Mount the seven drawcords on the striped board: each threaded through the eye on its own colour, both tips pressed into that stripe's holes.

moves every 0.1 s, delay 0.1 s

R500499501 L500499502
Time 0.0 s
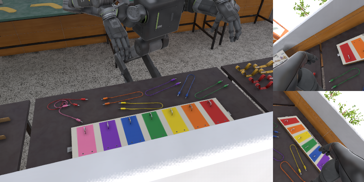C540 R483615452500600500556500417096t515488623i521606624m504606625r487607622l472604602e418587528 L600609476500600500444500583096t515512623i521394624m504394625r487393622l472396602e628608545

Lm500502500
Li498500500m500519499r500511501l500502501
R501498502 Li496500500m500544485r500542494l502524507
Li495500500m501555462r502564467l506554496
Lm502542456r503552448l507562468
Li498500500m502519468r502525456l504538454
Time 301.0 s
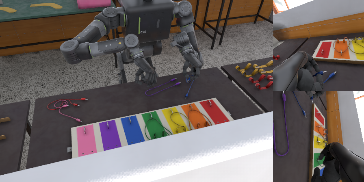C540 R513663446477584451591500458013t518527606i518567608m507544574r490540566l478539559e427632475 L572667469483591461430517570001t518466607i519445608m506455563r490458556l478458551e601685545

R547506509 L531483517505520496500
R547506509 L530484517505519497500e535485513
R546506509 L529484516506519497500e542478514
R546506508 L529484516506519496500e551469518
R546507509 L530484516506520496500e553463524
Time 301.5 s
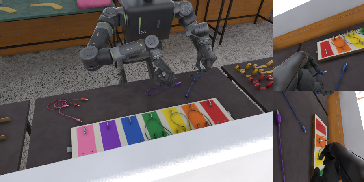C540 R537667450477584451591501458013t518527606i518567608m507544574r490540566l478539559e452636468 L588659478479595477459512590001t518466607i519445608m506455563r490458556l478458551e621675552

R545507509 L530485517506520497500e549461528
R545506509 L530483517506519497500e538465526
R543508508 L528484517505519497500e526474520
R542510507 L528483516505519497500
R531517506 L524486514505516497500e516481513
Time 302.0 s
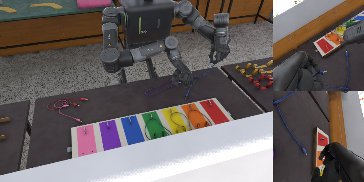C540 R560671455477584451591501458013t518527606i518567608m507544574r490540566l478539559e475639469 L603652487480598494492505600001t518466607i519445608m506455563r490458556l478458551e638660563

R518522504 L519488511504512498500e515478514
R505520502499501499500 L511492508502508499500e512482513
R500511501 L504496504
hold
hold
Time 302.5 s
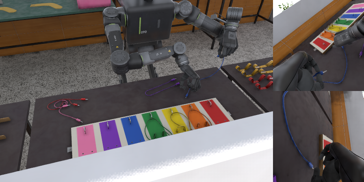C540 R567679456477583450590500457013t518527606i518567608m507544574r490540566l478539559e479643471 L610648491482598501508500600001t518466607i519445608m506455563r490458556l478458551e643653568

hold
L499499501
hold
R498499500 L498499501
R497499500
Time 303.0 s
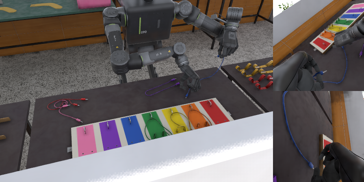C540 R567679456477583450591500457013t518527606i518567608m507544574r490540566l478539559e479643471 L610648491482598501507500600001t518466607i519445608m506455563r490458556l478458551e643653568

L498499500
hold
hold
hold
hold
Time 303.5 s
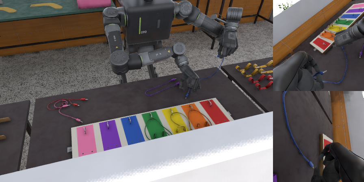C540 R566679456477584450590500457013t518527606i518567608m507544574r490540566l478539559e479643471 L610648491482598501507500600001t518466607i519445608m506455563r490458556l478458551e643653568

hold
hold
hold
hold
hold
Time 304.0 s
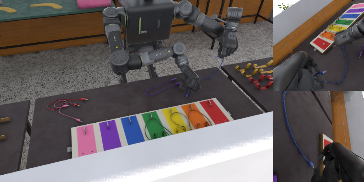C540 R566679456477584450590500457013t518527606i518567608m507544574r490540566l478539559e479643471 L610648491482598501507500600001t518466607i519445608m506455563r490458556l478458551e643653568

R499499500
hold
hold
hold
hold
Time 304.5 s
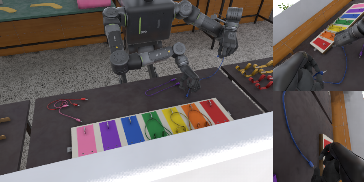C540 R566679456477583450591500457013t518527606i518567608m507544574r490540566l478539559e479643471 L610648491482598501507500600001t518466607i519445608m506455563r490458556l478458551e643653568

hold
hold
hold
R499506501501499500500t500501500i500498500
R500514502501498500500
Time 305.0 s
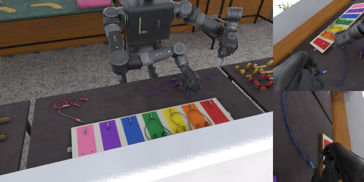C540 R566679456477584450591500458013t518527606i518567608m507544574r490540566l478539559e478643471 L610648491482598501507500600001t518466607i519445608m506455563r490458556l478458551e643653568

R500517502501498500500t500504499i501496499m500500498r500500498l501500499
R499514501t499500500i500499500m499500500r500501500l501500500e499504502
R499508501t499502499i500498499m500500499r500500499
Rt500500501i500501501m500500501r500500501l500500501
Rt500501500i500498500
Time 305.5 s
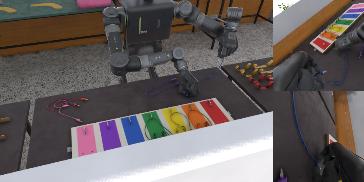C540 R566686456478584451591501459010t517529606i518564607m506544573r490540565l479539559e478646472 L610648491482598501507500600001t518466607i519445608m506455563r490458556l478458551e643653568

Rt500501501i500498501
Rt500505500i500495500
Ri500495500
Ri501495500
Rt500502500i501495500
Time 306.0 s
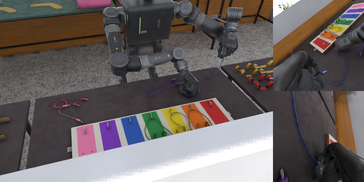C540 R567686456478584451591501459002t518534606i518559608m506544574r490540566l479539560e478646472 L610648491482598501507500600001t518466607i519445608m506455563r490458556l478458551e643653568

Ri501495500
Rt500502500i500495500
Rt500500499i500498499
Rt501503497i501497497m500500498r500500498l500500498
Rt501505496i501495495m500500497r500500497
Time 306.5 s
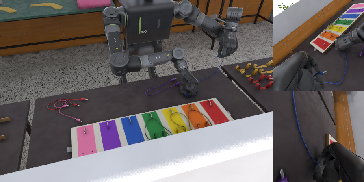C540 R567686456478584451591500459000t517534607i518555609m506544574r490540566l479539560e478646472 L610648491482598501507500600001t518466607i519445608m506455563r490458556l478458551e643653568

Ri501495497m500500497l501500497
Rt500507497i501493497m500500497r500500497
Rm500500497r500500497l501501497
Rm500500497
Rt501507497m500500497r500500497l500500498
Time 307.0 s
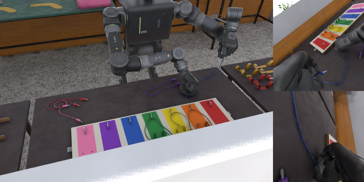C540 R567686456478584451591501459000t517534606i519555608m507544570r490540562l479540556e478646472 L610648491482598501507500600001t518466607i519445608m506455563r490458556l478458551e643653568

Rm500500497l500500498
Rm500500497r500501497l500500498
hold
Rm500500497r500501498l500501498 L501499503500502497500
R499498500 L504499506499504493500
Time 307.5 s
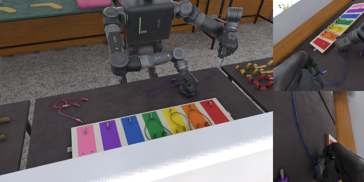C540 R567686456478584451591501459000t517534606i519555608m507544565r490541558l479540553e478646472 L610648491482598501507500600001t518466607i519445608m506455563r490458556l478458551e643653568

R499497499499500500500 L508499509498506490500
R499496499m500501499r499501499l500501499 L511499511497508487500
R499493500499500499500 L513499512497509485500
R499488501 L513499512497509485500
R499482500r500502499 L513499512497509485500
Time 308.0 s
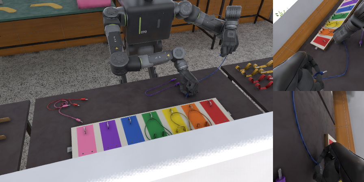C540 R567684456478584450591500459001t518534607i519555608m507545562r490542556l478542551e478645472 L616649495503600498520501598001t518466607i519445608m506455563r490458556l478458551e645649575

R499475500 L513499512497509485500
R498466499 L511499511497508487500
R497457497 L509499509498506490500
R496453496e501473492 L505499506499504493500
R495451495
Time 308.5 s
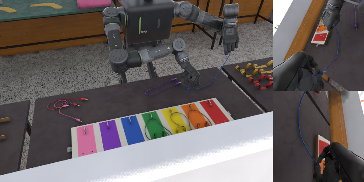C540 R566671455478584450591499459001t518534607i519555608m507545562r490543556l478542551e478639470 L623649500522597493532500595001t518466607i519445608m506455563r490458556l478458551e645648582

R495454495 Lt501493496i501505497r500499500
R496462496
R497475498
R498487499
hold
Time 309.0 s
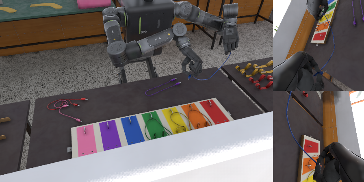C540 R565651453478584450591499460001t518534607i519555608m507545562r490543556l478542551e478628467 L624649501525596492534499594001t518465606i519444608m506455563r490457556l478458551e646648582

hold
hold
hold
hold
hold
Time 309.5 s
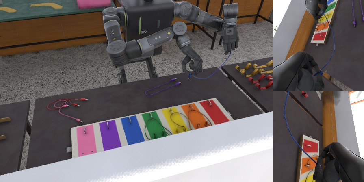C540 R565651452478584450591499459001t518534607i519555608m507545562r490543556l478542551e478628467 L624649501525597492534499594001t518465606i519444608m506455563r490457556l478458551e646648582

hold
R499499501
hold
hold
B500494500
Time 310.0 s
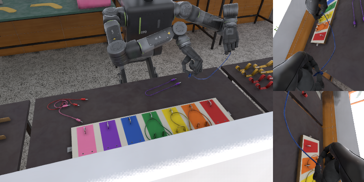C540 R565651453478584450591499459001t518534607i519555608m507545562r490543556l478542551e479628467 L624649501525596492534499594001t518465606i519444608m506455563r490457556l478458551e646648582

B500483500
B500468500
B500455500
L495497499 B499446500
B499440500
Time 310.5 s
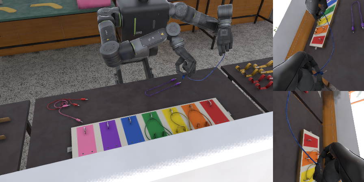C540 R550651448478584450591500459001t518534607i519555608m507545562r490543556l478542551e460628462 L609649497525597492534499594001t518465606i519444608m506455563r490457556l478458551e629647577

B500438501
B500441501
B499447500
B499456500
B500468500
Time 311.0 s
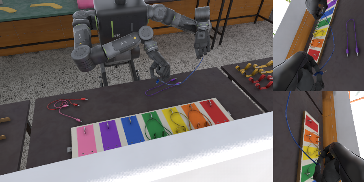C540 R521651440478584450591499460001t518534607i519555608m507545562r490543556l478542551e433628455 L580649488525596492534499594001t518465606i519444608m506455563r490457556l478458551e600648570

B500483500
hold
hold
hold
hold
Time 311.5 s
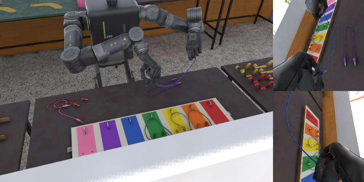C540 R516651439478584450592500460001t518534607i519555608m507545562r490543556l478542551e429628454 L574649487525597492533499594001t518465606i519444608m506455563r490457556l478458551e596648569

R496499500500500500500
hold
hold
hold
hold
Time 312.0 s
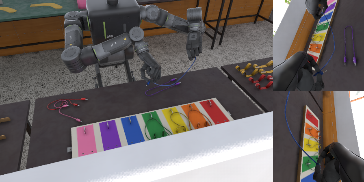C540 R515651439478584450592500460001t518534607i519555608m507545562r490543556l478542551e429628454 L574649487525596492533499594001t518465606i519444608m506455563r490457556l478458551e596648569

hold
hold
hold
hold
R495498492500505500500 L499498487498503496500
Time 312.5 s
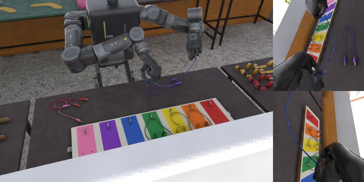C540 R515651439478584450592500460001t518534607i519555608m507545562r490543556l478542551e429628454 L574649487525597492533499594001t518465606i519444608m506455563r490457556l478458551e596648569

R492498482500511500500 L499498471495505493500
R490497474500516500500 L500498458492508490500e499502472
R489497471500518500500 L500499451491509489500
R488496470500519500500 L500499448490510487500
R488497470500519500500 L499498448490510487500
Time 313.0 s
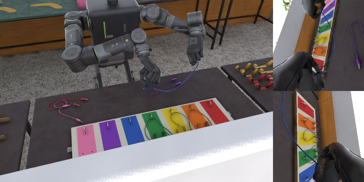C540 R511650430469584455582500443001t518534607i519555608m507545562r490543556l478542551e430626454 L575649472535592482542502591001t518465606i519444608m506455563r490457556l478458551e596648559

R488497470499519500500 L499498448489511487500
R488496471499519500500 L500498448489511487500
R488496470499520500500 L500499448489510486500
R488497470500520500500 L500499448490510486500
R488500470500520499500 L499499447490511486500
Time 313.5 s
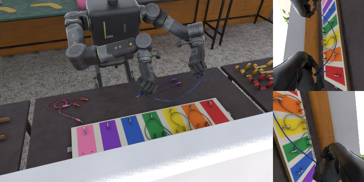C540 R505649413454584470555500417001t518534607i519555608m507545562r490543556l478542551e437623455 L577648442551576459559504580001t518465606i519444608m506455563r490457556l478458551e590652539

R489504471500519499500e517492505 L500499448489511487500
R491518475499517500500e517492505 L499499448489510487500
R494531481499514500500e518497505 L497501449490510487500
R499543492499509500500e513508506 L489510455492508489500
R503547501e510517506 L480519464493506492500
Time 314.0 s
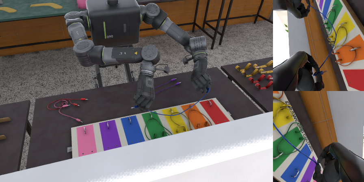C540 R501658401448584485528501404001t518534607i519555608m507545562r490543556l478542551e445622458 L577648415556556439573501568001t518465606i519444608m506455563r490457556l478458551e583654526

R504543506 L475522478496504496500
R502533506 L477520490
R501518504 L485512497
R500507502 L494505500499500500500
hold
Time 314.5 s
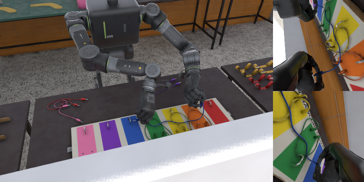C540 R503675403447584485527500404001t518534607i519555608m507545562r490543556l478542551e446629459 L569657407556550434576500565001t518465606i519444608m506455563r490457556l478458551e577658522

hold
L499498500
Lt500494497i501507497
R497501506
R494506514
R489509517
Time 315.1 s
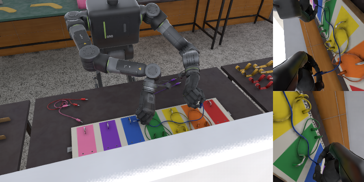C540 R503676403448584485527500404001t518534607i519555608m507545562r490543556l478542551e446629459 L569657406556550434576500565001t518465606i518444609m506455563r490457556l478458551e577659523

R485508512
R483505505
R482502500
R483501499
R484501499
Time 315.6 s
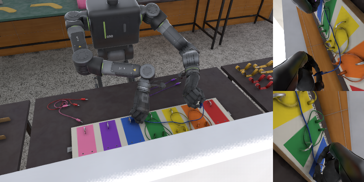C540 R496679408448584485527500404001t518534607i519555608m507545562r490543556l478542551e437633457 L569657406556550434576500565001t518465606i518444609m506455563r490457556l478458551e577659523

R489502501
R494502501
R497501501t500503498i500497498
Rt500499500i500499500
R498500500i500501500
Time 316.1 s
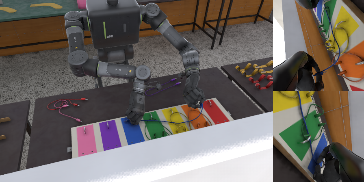C540 R492681407448584485527500404001t518535606i519556609m507545562r490543556l478542551e433634456 L569657406556550434576500565001t518465606i518444609m506455563r490457556l478458551e577659523

Rt500497501i500501500 L498498501
Rt500497501i500503500
Rt500496501i500503500
Rt499492501i499508500m500499504r500498504l500499503 Li501507495
Rt499492501i499508499m500498507
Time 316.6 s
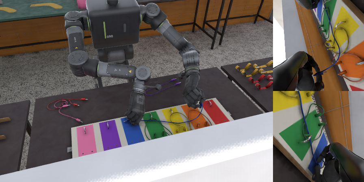C540 R492681407447584485527500404004t518532606i519558609m507545562r490543556l478542551e433634456 L569657406556550434576500565001t518465606i518444609m506455563r490457556l478458551e577659523

Rt499495500i499508499m500499509r500498507l501498506
Rt500501499i499507500r500500504l500499503
R499492500t500504499m500500505r500500504l500500503e501493498
R499480501i499503501r500500502l500500502
R498474501501500496500t500501499i500499500r500499503l501499503 L495499500
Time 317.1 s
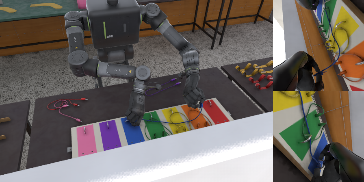C540 R492680407447584485527500404013t517527606i518567607m507543572r490541563l478540556e433633456 L569657406556550434576500565001t518466606i519445608m506455563r490457556l478458551e577659523

R495478500503500490500t500502499i500495499m500500498r500499500l501499500 L488499499
R492487499504500485500t500503498i501494498m500500497r500500497l501501498 L481501498
R489493498505500482500t500500501i500500501m500500501r500500501l500500501 L479502497
R489496499505500482500t500498501l500500502 L479502497
R489497499505501481500r500500502 L480501497
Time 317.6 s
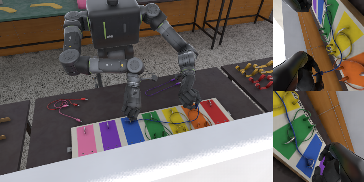C540 R490672407463592490527500404008t517530605i518563606m507543572r490541563l479540557e424631453 L563658405556550434576500565001t518466606i519445608m506455563r490457556l478458551e574660520

R490498499505500481500r500500501 L481501498
R489499498505500481500e467509503 L481502498
R489499498505500482500t500499500i500501500 L485501498
R489498498505500482500 L491500499
R490502499504500483500
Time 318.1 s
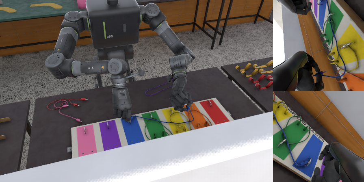C540 R487672406494600498527500404012t517528606i517566608m507543574r490540566l478539559e407636454 L554659403556550434576500565001t518466606i519445608m506455563r490457556l478458551e570662517

R492505499503500487500
R495506500502500492500
R498503500501500496500
hold
R500499501
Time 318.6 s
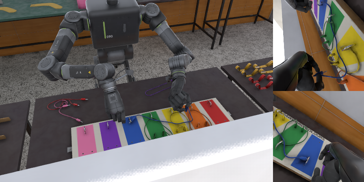C540 R484674405513599504527500404013t517527606i517567608m507543574r490540566l478539559e398641456 L553659403556550434576500565001t518466606i519445608m506455563r490457556l478458551e569662517

hold
hold
hold
R500499501
hold
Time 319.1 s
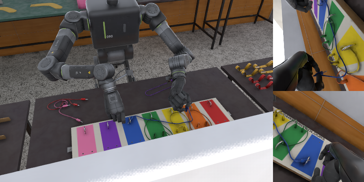C540 R484674405514599504527500404013t517527606i517567608m507543574r490540566l478539559e398641457 L553659403556550434576500565001t518466606i519445608m506455563r490457556l478458551e569662517

hold
R500499501
hold
hold
hold
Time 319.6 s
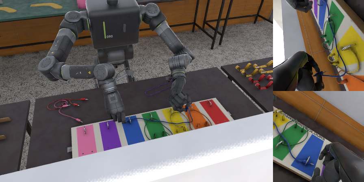C540 R484674405514599504527500404013t517527606i517567608m507543574r490540566l478539559e398641457 L553659403556550434576500565001t518466606i519445608m506455563r490457556l478458551e569662517

hold
hold
hold
hold
hold
